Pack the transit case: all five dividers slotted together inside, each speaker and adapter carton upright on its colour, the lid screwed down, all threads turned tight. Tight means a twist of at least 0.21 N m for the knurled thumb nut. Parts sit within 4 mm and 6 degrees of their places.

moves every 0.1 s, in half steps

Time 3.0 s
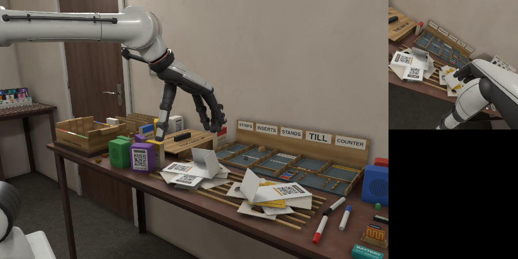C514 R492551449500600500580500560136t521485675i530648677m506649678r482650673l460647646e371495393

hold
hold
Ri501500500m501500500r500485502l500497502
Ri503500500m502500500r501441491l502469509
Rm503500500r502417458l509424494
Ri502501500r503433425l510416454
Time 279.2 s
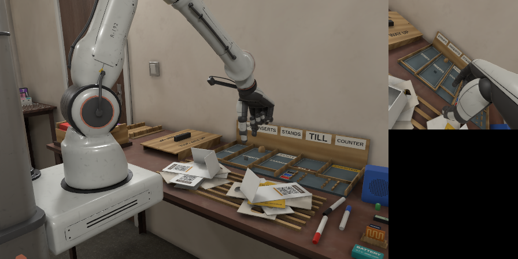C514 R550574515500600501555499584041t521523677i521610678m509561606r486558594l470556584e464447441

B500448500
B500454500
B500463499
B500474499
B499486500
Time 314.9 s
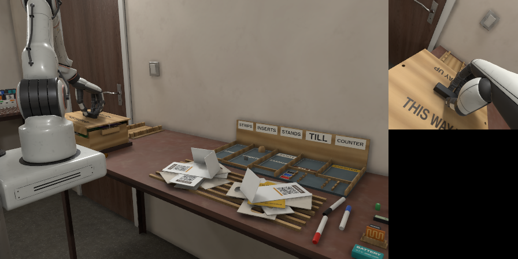C514 R361573630499600505560497580014t522548676i530583678m505583678r482582673l461580655e373455512

R500506496
R500506496
R500504498500500498500
R500504498
R500504498498500498500
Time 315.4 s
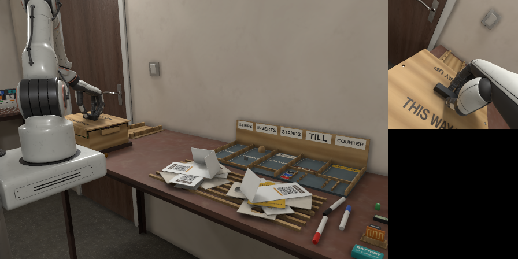C514 R361576630500600504560496580014t522548676i530583678m505583678r482582673l461580655e373456514

R500504498498500498500
hold
hold
hold
hold
R500500498
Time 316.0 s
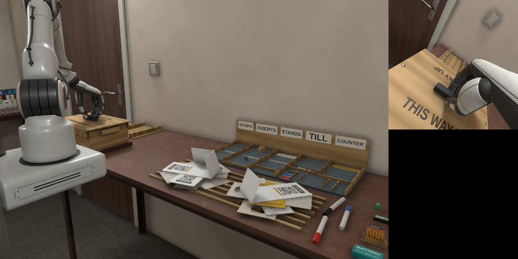C514 R361577630501600504560496580014t522548676i530583678m505583678r482582673l461580655e372457514

R500506498
R500508498t498531488r501494497
R502506498
R502502498
hold
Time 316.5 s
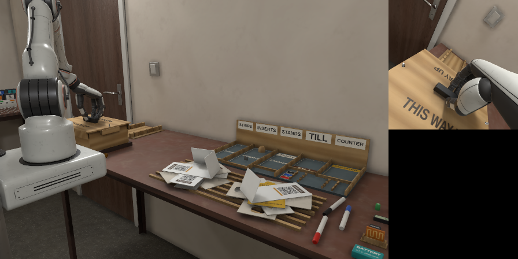C514 R361579630501600504560496580014t522548676i530583678m505583678r482581672l461580655e372458516

R500496496
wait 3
R500496498t499516495i499491497m500497499r500498499
Rt500501500i500499500m500499500r500499500
Rt500499500i500501500m500501500r500501500l500501500
Rt500499500i500501500m500502500r500502500l500502500
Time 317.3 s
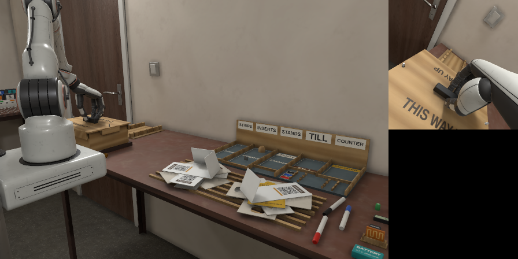C514 R361579630501600504560496580018t522545677i530585679m505584678r482583673l461581655e372458516

Rt500499499i500502499m500503499r500503500l500503500
R502494496t500498500i500503500m500503500r500503500l500504500
R502480496t500492500i500509500m500508500r500510500l500512500
R502462498t500493500m500508500r500510500l499513500
R500446498t500496500l500510500
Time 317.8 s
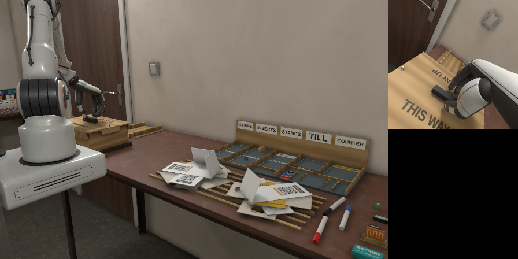C514 R361574630501600504560496580034t522538676i530594678m505593678r482594673l460595655e372457514

R500446498l500505500
R500464498
hold
hold
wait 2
Rt499499500i500502500
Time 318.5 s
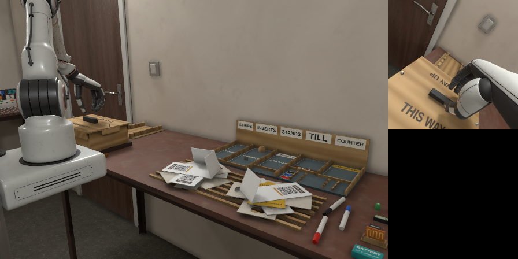C514 R361568630501600504560496580035t522538677i530595678m505594678r482595673l460598655e373455511

Rt499488503i500516503m501509502r501493496l501498499
Rt499470503i502535503m501527503r502474479l505481492
Rt500456500i503540500m502536503r504461449l509462471
Rt501465497i503534495m503536500r503473436l509462446
Rt501476496m503529497r501493455l502481448
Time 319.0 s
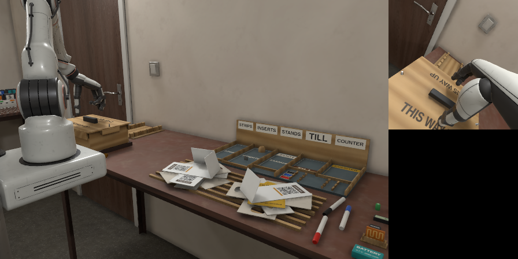C514 R361568630501600504560496580120t521495678i533640680m508633681r486555619l469557622e373455511

Ri501509497r500502477l500497466
Ri500503499m500507498r500502493l500501489
Rr500501496l501500497
Rr500500497l501500497
hold
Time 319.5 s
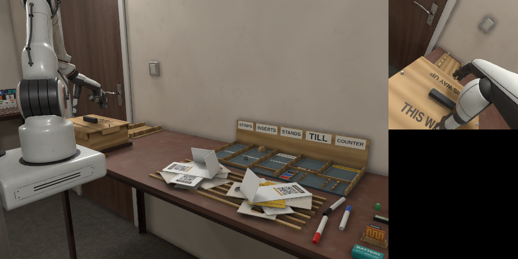C514 R361568630501600504560496580136t522484675i534649677m509649678r486558595l470554588e373455511

hold
Rl501501499
Ri498500500m499488500
Ri494500500m498451489
Ri491500500m499423459l500500499
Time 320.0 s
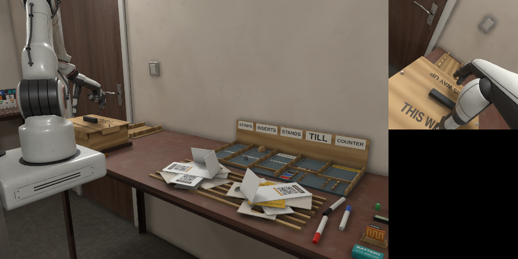C514 R361568630501600504560496580125t522484675i529649677m507611672r486557594l470555586e373455511

Ri491499499m501435437
Ri494499500m503468450
Rm501492476
Rm500497490
Rm500500493
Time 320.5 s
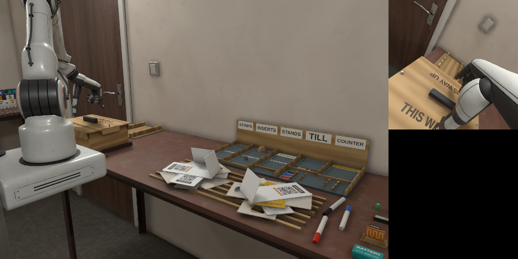C514 R361568630501600504560496580098t522484675i522647677m508561609r486557594l470555585e373455511

hold
Rm500501498
hold
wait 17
R502478496t500509502i500496501
R504458490500496500500t500515501i500491501
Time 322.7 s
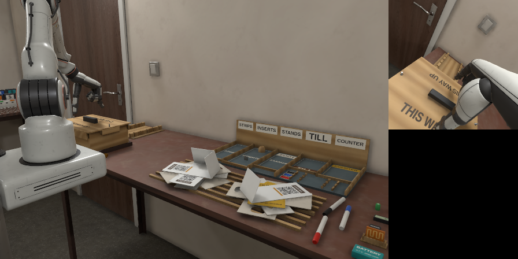C514 R361565629501600504559496580091t522490676i522642678m509562606r486557594l470555585e374454510

R512450474500486498500t500516501i500488500
R520458454498476498500t500512500i500490499
R524472440498470500500t499512500i499491499
R526490436498466502500t499513500i499488500
R528498434498464500500t500512500i500486500
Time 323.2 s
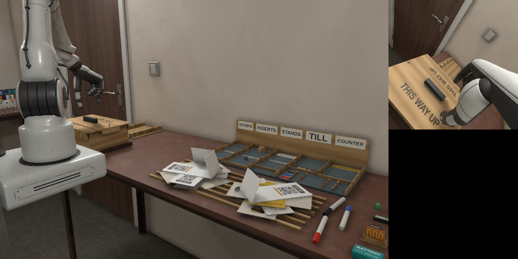C514 R367558616501600503536497593059t521512677i521623678m509562606r486557594l470555585e381446494

R530498434498464500500t500511500i500487500
R528498436498466500500t500510500i500487500
R528500436498466502500t500509500i500488500
R524500444498470502500t500509500i500488500
R522500452498476500500t500509500i500490500
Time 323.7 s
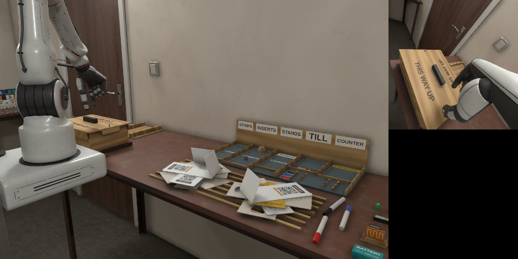C514 R374558600501600503506497600033t521528677i521603678m509562606r486557594l470555585e387442477

R518500458498478500500t500508500i500496500
R518500460498478500500t500503500i500497500
R518498460498478500500t500499500i500499500
R518498460498478500500t501506499i501492499m500500498r500500498l500501498
R518498460498478500500t500502500i500498500m500501500r501500500l500500499
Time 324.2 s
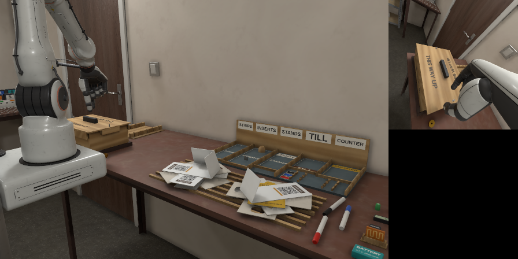C514 R378558589501600502485498599023t522535676i522596678m509562604r486557593l469556584e388441467

R520500458496476500500t500507499i500494499m500500499r500500499
R520500456496476502500t499499500i499502500m500500501r500500501l501500501
R522500450498472502500
R526498442498468500500t500497501
R526502436498466500500
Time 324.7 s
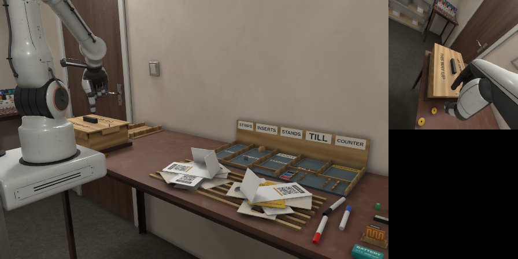C514 R384557576500600502460498592024t521535677i522598678m509562605r486557594l470556585e387442459

R528506436498464500500
R526530442496466500500
R520564454496474500500
R514592472496484500500
R508604486
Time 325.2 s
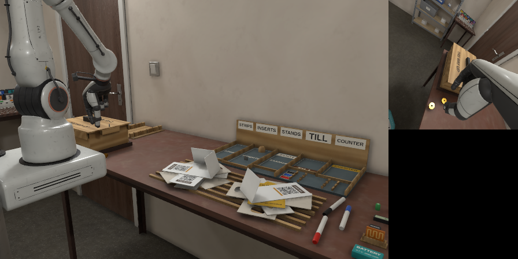C514 R389573564500600501440499580024t521535677i522598678m509562605r486557594l470556585e387441464

R502604496
R500604498
R502600498
R502594496
R502576496
